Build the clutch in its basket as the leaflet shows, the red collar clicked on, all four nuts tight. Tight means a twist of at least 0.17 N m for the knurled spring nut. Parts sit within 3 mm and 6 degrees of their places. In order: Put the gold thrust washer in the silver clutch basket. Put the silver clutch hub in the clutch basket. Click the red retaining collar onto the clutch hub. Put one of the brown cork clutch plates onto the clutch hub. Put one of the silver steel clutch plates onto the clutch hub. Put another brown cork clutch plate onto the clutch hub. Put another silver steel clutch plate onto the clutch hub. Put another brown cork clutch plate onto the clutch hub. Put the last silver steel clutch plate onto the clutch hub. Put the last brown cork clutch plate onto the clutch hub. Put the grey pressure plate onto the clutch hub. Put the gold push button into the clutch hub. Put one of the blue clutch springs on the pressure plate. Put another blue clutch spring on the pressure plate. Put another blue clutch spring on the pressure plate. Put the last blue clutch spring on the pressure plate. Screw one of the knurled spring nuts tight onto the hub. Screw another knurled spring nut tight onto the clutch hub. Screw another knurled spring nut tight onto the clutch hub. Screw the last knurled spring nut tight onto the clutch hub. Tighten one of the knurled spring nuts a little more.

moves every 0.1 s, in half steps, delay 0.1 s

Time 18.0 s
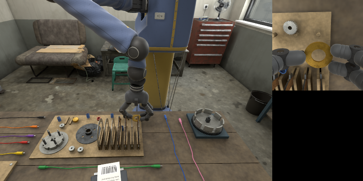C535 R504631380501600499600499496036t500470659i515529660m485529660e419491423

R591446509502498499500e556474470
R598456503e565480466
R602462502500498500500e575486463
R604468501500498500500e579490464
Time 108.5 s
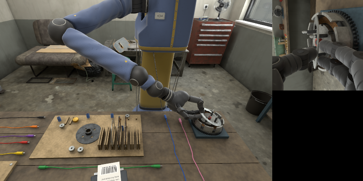C535 R580620379587548497452588501001t500488675i515511677m485511677e413539429

R490500501t500501500
R492500502
R490502503i500501500m500501500
R488504503m500502500
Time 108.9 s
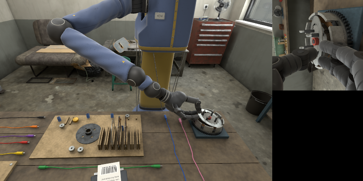C535 R577621379587548497452588501001t500488674i515512677m485511677e411539430

R484504502t500498501i500502501m500502501
R478490502t500497502i500502501m500502501
R468472502499500502500t500496502e476470513
R451462501497500511500e469446515
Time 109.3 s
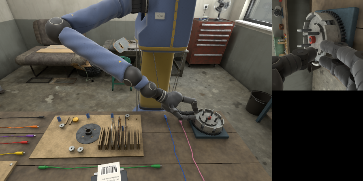C535 R572621379587548497452587501005t500486676i515513678m485514678e408538432

R433460497496502522500i500501500m500501500
R417458493492506533500
R413458492490506540500
R413462490490506546500
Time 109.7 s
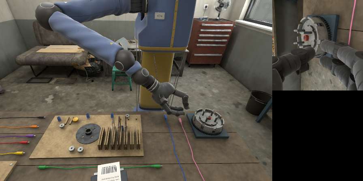C535 R556613377577563491436577498007t500485676i515514678m485514678e400524436

R413466490489506551500e499398498
R414468490489508553500e512398491
R414470488487508553500e525402485
R414470488487508553500
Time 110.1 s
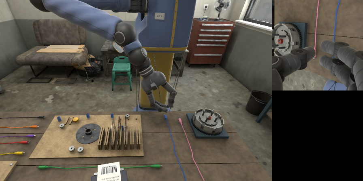C535 R535606374550585481413550496008t500484676i515515678m485515678e399503437

R413474490488508555500
R412474488488508555500
R411478484487508553500e556428470
R411484484488508549500e553438473
